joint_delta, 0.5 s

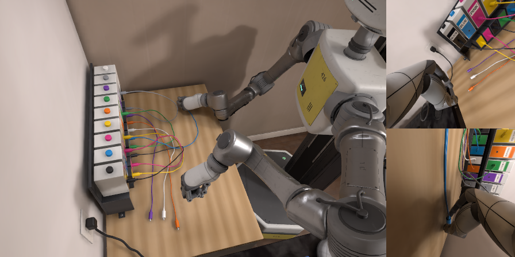R joints 13 19 -42 103 -38 -74 2, 608 -217 11, 41 -74 -54, 87 48 0, 11, tips 15 31 134, 16 69 136, 7 47 80, -11 44 71. L joints 90 86 -110 139 42 -77 96, 538 370 196, -7 25 -97, -96 -27 0, 12, tips 15 -31 134, 16 -70 136, 6 -47 80, -11 -43 71. Torso joints 644. Base. Camera 568 691 966, -2 -61 -79, -100 -3 4

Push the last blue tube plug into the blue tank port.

R499500501496503504502489t501507500i501489500m500500500r500500500 L501499500499502499500499t500500500i500500500m500500500r500500500 B500500500
